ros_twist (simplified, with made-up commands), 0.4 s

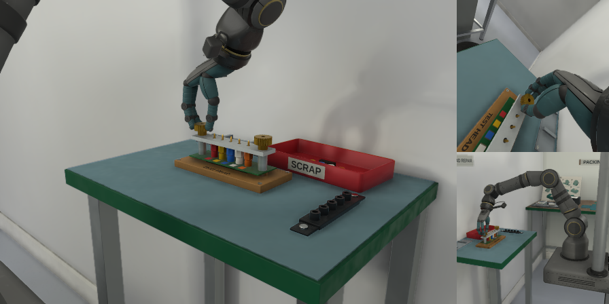R 492 147 73, 0 0 -100, 6 100 0, 19, tips 12 22 104, 21 53 106, 5 54 105. Base. Camera 39 -319 206, 72 64 -27, 67 -74 0

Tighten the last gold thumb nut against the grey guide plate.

twist: {linear: {x: -0.002, y: -0.002, z: -0.001}, angular: {x: -0.02, y: 0.01, z: -1.78}}
gripper: {position: 0.004}
thumb: {thumb_x: 0.001, thumb_y: 0.003, thumb_z: -0.002}
index: {index_x: 0.000, index_y: 0.000, index_z: 0.000}
middle: {middle_x: 0.000, middle_y: 0.000, middle_z: 0.000}
cmd_vel: {linear: {x: 0.000, y: 0.000}, angular: {z: 0.000}}
